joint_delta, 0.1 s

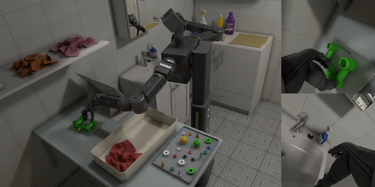R joints 93 130 -82 127 -100 65 -155, 273 -536 207, 0 0 -100, 90 -43 0, 81, tips 13 -10 103, 18 89 104, 3 90 105, -11 90 102, -24 88 86. L joints 15 79 -23 93 53 -48 7, 506 544 69, 3 36 -93, -100 8 0, 38, tips 13 -15 104, 20 -64 105, 5 -65 106, -9 -33 56, -18 -33 50. Torso joints 740. Base. Camera -445 1396 1038, 43 -71 -55, -89 -45 -11

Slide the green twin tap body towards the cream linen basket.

Rt500500500 L498499499502493501504501t500500500i500500500m500500500r500500500l501500500 B500500500
